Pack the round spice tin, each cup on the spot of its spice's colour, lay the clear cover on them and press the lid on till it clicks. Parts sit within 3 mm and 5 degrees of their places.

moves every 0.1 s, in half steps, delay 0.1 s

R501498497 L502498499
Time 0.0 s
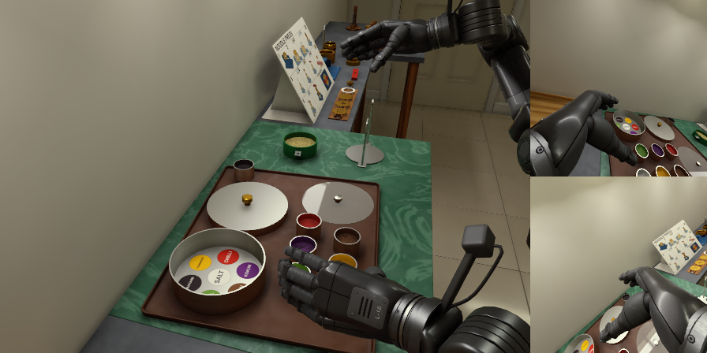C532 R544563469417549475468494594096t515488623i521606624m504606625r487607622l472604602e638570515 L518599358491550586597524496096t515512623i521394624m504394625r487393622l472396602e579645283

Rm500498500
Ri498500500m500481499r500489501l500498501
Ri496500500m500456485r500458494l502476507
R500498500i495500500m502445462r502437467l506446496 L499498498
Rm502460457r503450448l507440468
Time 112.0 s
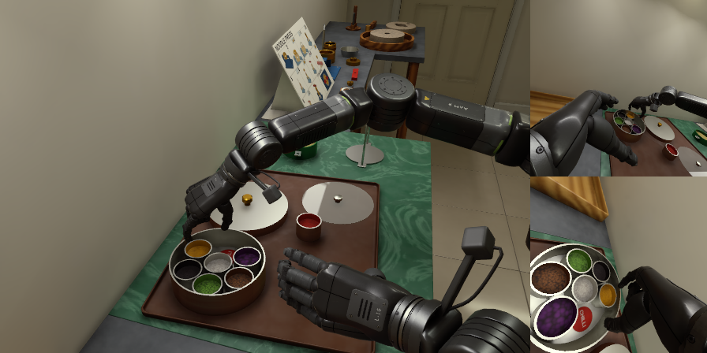C532 R467641428488597520410498456043t515507625i515586626m506543569r490541560l478540554e561587467 L518599358491550586597524496096t515512623i521394624m504394625r487393622l472396602e579645282

R605500550477534495500m500501504r500500502l500500503e560476598
R605500550477534495500r500500502e568480591
R606502547476532493500r500500502l500500502
R603502546478532493500r500500502
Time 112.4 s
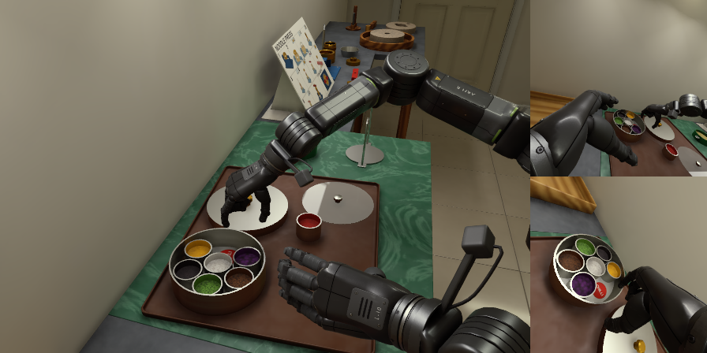C532 R487641437493600507403495477043t515507625i515586626m506544574r490541563l478540558e573581486 L518599358491550586597524496096t515512623i521394624m504394625r487393622l472396602e579645282

R604506548478532493500r500500502
R604508548478532493500r500500502
R601508545479532495500e580512565
R585512538483528495500
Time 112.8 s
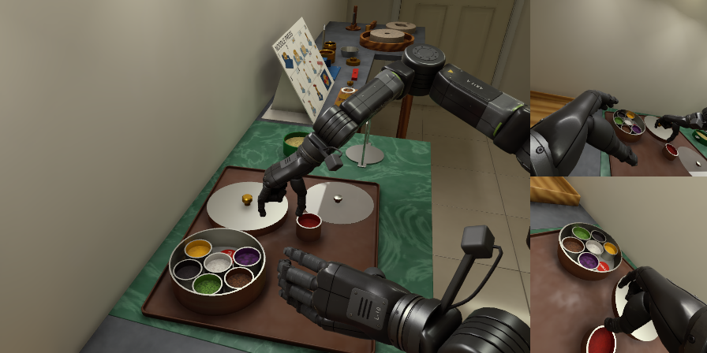C532 R507642445497600494400497498043t515507625i515586626m506544574r490541565l478539559e588582502 L518599358491550586597524496096t515512623i521394624m504394625r487393622l472396602e579645282

R568516529486522496500
R550520521492512496500
R538520516
R522512509
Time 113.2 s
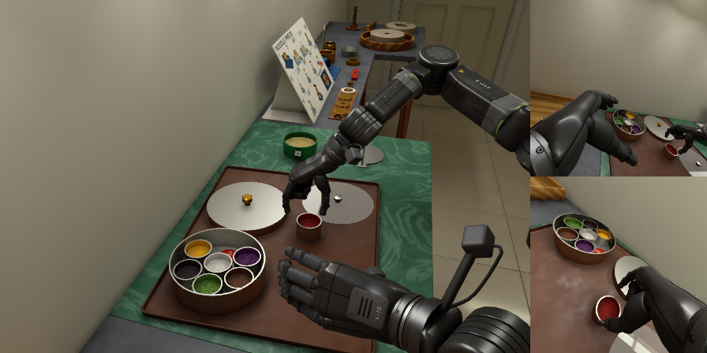C532 R519645451497599486401499511043t515507625i515586626m506544574r490541566l478539559e599585510 L518599358491550586597524496096t515512623i521394624m504394625r487393622l472396602e579645282

hold
hold
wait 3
R502510499t500499500i500502500
R501524497
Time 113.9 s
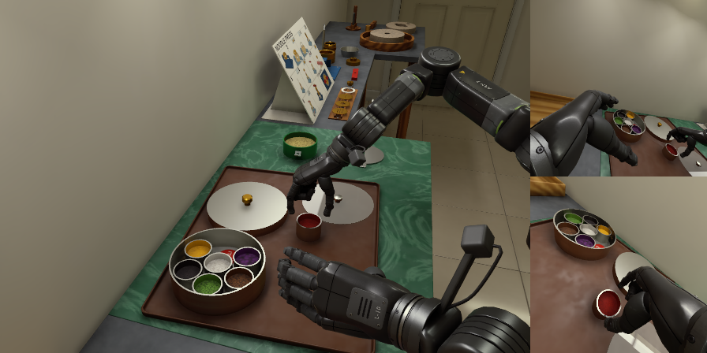C532 R521647451498599486401500511043t515507625i515586626m506544574r490541566l478539559e601586511 L518599358491550586597524496096t515512623i521394624m504394625r487393622l472396602e579645283

R501532497i500501500
R501526497
R502516499
hold
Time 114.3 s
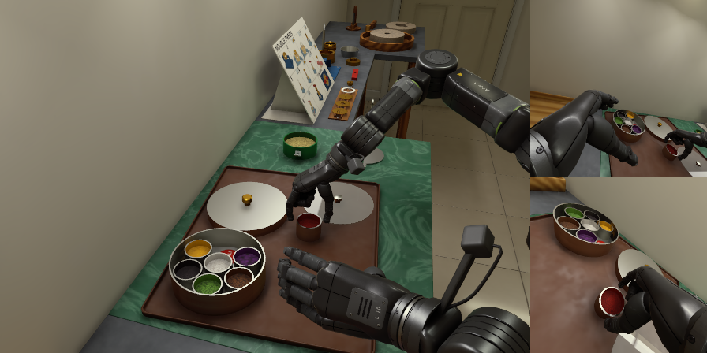C532 R521652451498599486401500511044t515506625i515588626m506544574r490541566l478539559e600588511 L518599358491550586597524496096t515512623i521394624m504394625r487393622l472396602e579645283

hold
hold
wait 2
Rt500504500i500495500
R502500499t500510500i500490500
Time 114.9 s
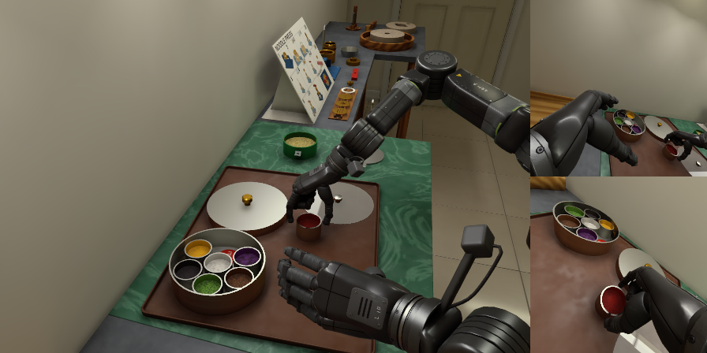C532 R521653451498599486401500511044t515506625i515588626m506544574r490541566l478539559e600589511 L518599358491550586597524496096t515512623i521394624m504394625r487393622l472396602e579645283

Rt500505500i500495500l501500500
Rt502520498i502482498m500500498r500500498l501500498
Rt503535492i504466492m500500497r500500497
Rt504544486i505457485m500500497l501500497
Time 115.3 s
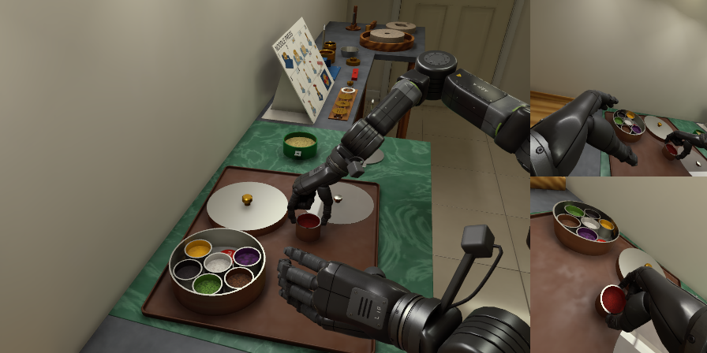C532 R521653451498599486401500511033t515514625i515580626m506544573r490541565l479539558e600589511 L518599358491550586597524496096t515512623i521394624m504394625r487393622l472396602e579645283

Rm500500497r500500497
R501494497m500500497r500500497l501500498
R501478497t505536489i501462488m500500497l500500498
R499458498t505529493i499469492m500500497r500500497l500500498
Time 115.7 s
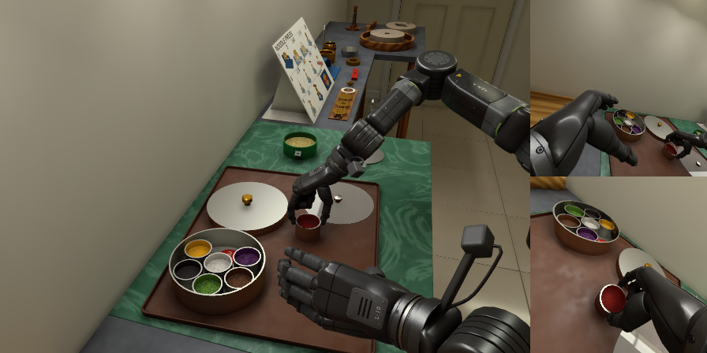C532 R521653451498599486401500511031t513516624i519580626m507544569r490540561l479540555e600589511 L518599358491550586597524496096t515512623i521394624m504394625r487393622l472396602e579645283

R499428498500502500500t505521496i499477495m500500497l500500498e508470497
R492410496499504498500t503516498i502483498m500500497r500501497l500501498e499462490
R460416482500506500500t500512499i502488499m500500497l500501498e469458473
R425440467500508500500t499510499i502491499l500501498e437462452
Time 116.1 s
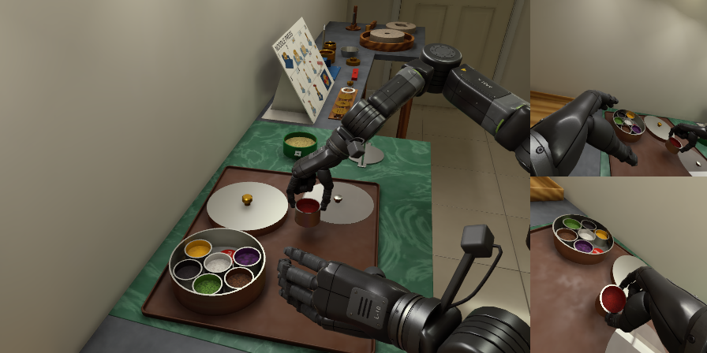C532 R519640451499599486401500513033t516514625i514579625m507544565r490541558l479540553e601584511 L518599358491550586597524496096t515512623i521394624m504394625r487393622l472396602e579645283

R399470453500508500500t499509499i501492499m500501499r500501499l500501499e413470435
R389490450500508500500t501514498i502488498e407478423
R386498449500508500500t501521497i502479497r499501500
R389500450500508500500t502531493i503470493
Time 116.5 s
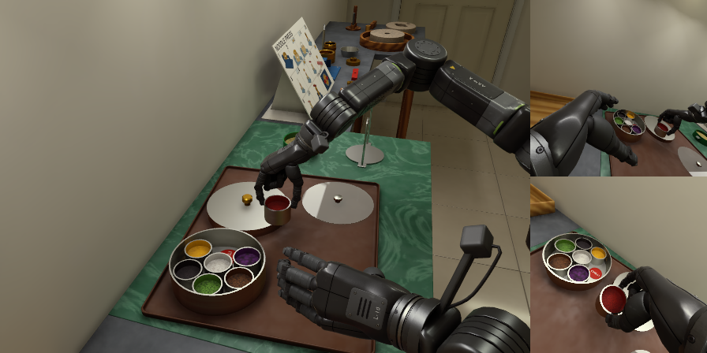C532 R500634442498599486402501518034t515514625i515580625m507545563r490542557l478541551e587578500 L518599358491550586597524496096t515512623i521394624m504394625r487393622l472396602e579645283

R395504454499508503500t503533492i504468492r500501500
R405508459499508503500t502532492r500501499
R425512469501506502500t502529494i504472494m500500499
R448512478t502526495i502475495e464514447
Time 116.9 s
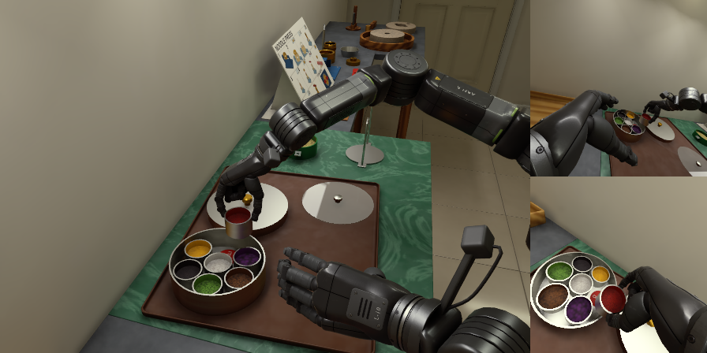C532 R480636434498599486403502523032t515515624i516579625m507545563r490543557l478541552e571580483 L518599358491550586597524496096t515512623i521394624m504394625r487393622l472396602e579645282

R473508490t502523496i502477496l500500499e481508471
Rt501519497i501481497e493498487
Rt501516498i501484498
R503496501t501515498i501485498
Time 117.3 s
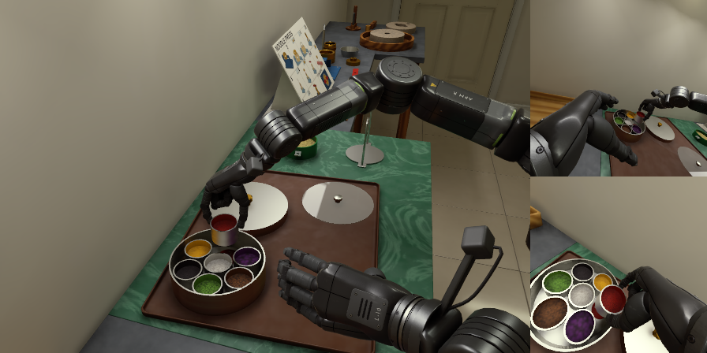C532 R475638431498599486403501524033t515514625i515580625m507545563r490543556l478541551e567581476 L518599358491550586597524496096t515512623i521394624m504394625r487393622l472396602e579645282

hold
Rt502519497i502481497
Rt502521496i502479496
Rt502523496i502477496
